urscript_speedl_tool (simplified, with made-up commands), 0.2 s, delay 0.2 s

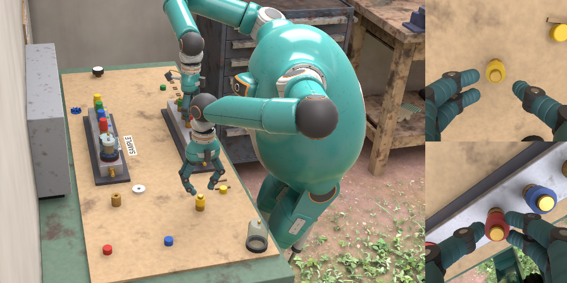R -35 867 1592, -1 100 0, 26 0 97, 20, tips 0 -20 146, 12 17 147, -12 18 147. L 10 887 1231, 0 100 0, 95 0 33, 34, tips 0 26 146, 12 -26 147, -12 -25 146. Base. Camera 973, 2 52 85, 100 -5 0

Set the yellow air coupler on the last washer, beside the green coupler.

right: speedl(in_tool([0.001, -0.003, 0.001, -0.02, 0.00, 1.78]), a=5)
right: rq_move(249)
right: set_thumb([0.000, 0.000, 0.000])
right: set_index([0.000, 0.000, 0.000])
right: set_middle([0.000, 0.000, 0.000])
left: speedl(in_tool([0.000, 0.000, 0.000, 0.00, 0.00, 0.00]), a=5)
left: rq_move(186)
left: set_thumb([0.000, 0.000, 0.000])
left: set_index([0.000, 0.000, 0.000])
left: set_middle([0.000, 0.000, 0.000])
set_base([0.000, 0.000, 0.00])
